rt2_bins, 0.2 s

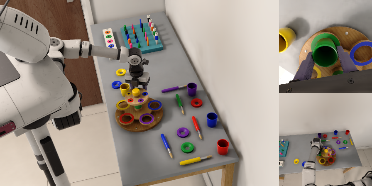R 668 186 73, 0 0 -100, 62 -79 0, 49. Base. Camera -9 -1046 1334, 36 65 -67, 83 -55 -10

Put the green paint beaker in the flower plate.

0 128 128 122 130 127 128 115 128 128 128
